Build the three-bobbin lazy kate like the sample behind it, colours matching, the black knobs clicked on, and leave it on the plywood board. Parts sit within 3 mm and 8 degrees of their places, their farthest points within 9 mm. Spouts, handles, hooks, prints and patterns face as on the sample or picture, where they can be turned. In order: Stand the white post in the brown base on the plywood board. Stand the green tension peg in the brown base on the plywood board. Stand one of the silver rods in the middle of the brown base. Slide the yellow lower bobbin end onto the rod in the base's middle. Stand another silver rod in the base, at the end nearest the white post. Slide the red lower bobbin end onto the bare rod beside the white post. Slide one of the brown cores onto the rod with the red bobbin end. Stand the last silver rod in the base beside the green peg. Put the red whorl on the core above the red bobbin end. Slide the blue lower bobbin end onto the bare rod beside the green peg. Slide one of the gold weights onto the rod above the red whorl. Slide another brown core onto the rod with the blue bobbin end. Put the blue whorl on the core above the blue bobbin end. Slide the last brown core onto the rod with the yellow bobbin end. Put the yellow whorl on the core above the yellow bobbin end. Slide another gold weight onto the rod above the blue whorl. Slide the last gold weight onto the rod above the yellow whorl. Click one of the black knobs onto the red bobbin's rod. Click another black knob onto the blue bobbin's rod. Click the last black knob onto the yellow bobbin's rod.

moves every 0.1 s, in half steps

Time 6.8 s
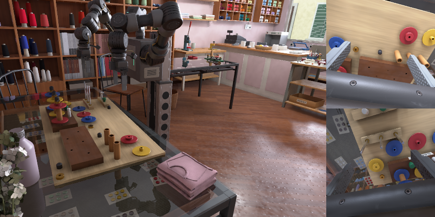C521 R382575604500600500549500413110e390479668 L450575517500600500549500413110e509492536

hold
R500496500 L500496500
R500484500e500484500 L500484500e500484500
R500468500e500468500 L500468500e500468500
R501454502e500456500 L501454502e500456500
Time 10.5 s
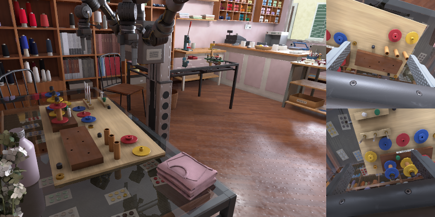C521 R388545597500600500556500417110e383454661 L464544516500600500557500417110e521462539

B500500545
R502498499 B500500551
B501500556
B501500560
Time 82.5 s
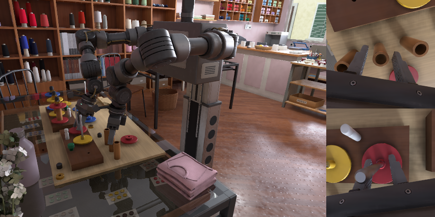C521 R402621494465588469434500575031e400526561 L448620467480598499494500600041e496518428

L500500500500500500460
L500500500500500500473
hold
R500498500
R500482500
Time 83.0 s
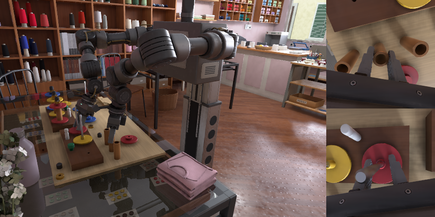C521 R402621494465588469434500575031e400526561 L448620466480598499494500600026e496518428

R500460500
R500430500
R502406500 L502496500
R500392500e501416504 L500484500
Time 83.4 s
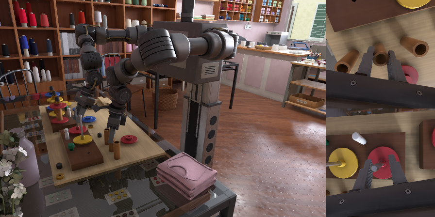C521 R402609494465588469434500575031e399517562 L448620467480598499494500600026e496518428

R500394500 L500464500
R500412500 L496444501e499452504
R499432504 L491428505
R495456521 L474416514500502500500
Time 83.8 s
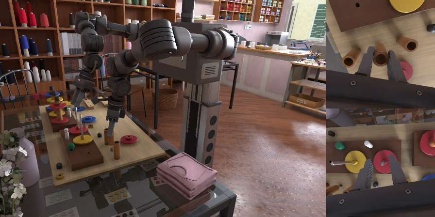C521 R402590494465588469434500575031e400503564 L448610467479598499494500600026e496510428

R487470545502502498497 L458410522
R483478574503506496500 L443412530500504500500
R477480598503510496500 L434418537
R473484611505514495500 L427426544500504500500
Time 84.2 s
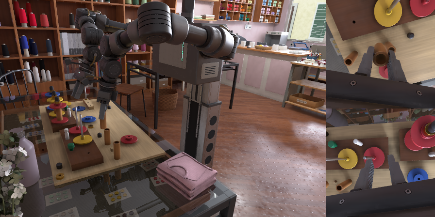C521 R399585507465589471437500578028e397499576 L437593472479598500497499600026e492499435

R473488615505516493500 L425432545
R473490615505516493500e491488602 L422442551500504500500
R473492615505516493500e497490605 L419450553500504502500
R473494615505514493500e502494607 L419460555500504502500
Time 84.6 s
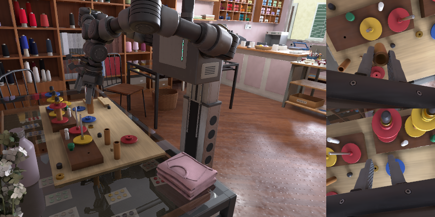C521 R394583530466592478446500584028e395497597 L422581482480598500499499600026e484493450

R472498617505516493500e508492608 L422468551
R471502615505516493500e515490605 L439482542
R471506615505516493500e520500608 L457494528
R471506613505516493500 L478500513
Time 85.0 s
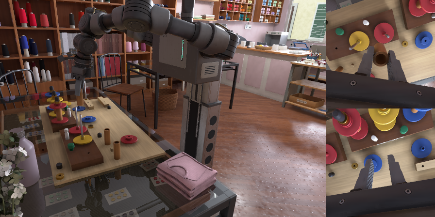C521 R388583554469594484455500589028e397496619 L409577491479598500500500600026e478493465

R471508611505516493500 L491500503500502500500
R471508613505516493500
R473508613503516492500
R473508615503516492500
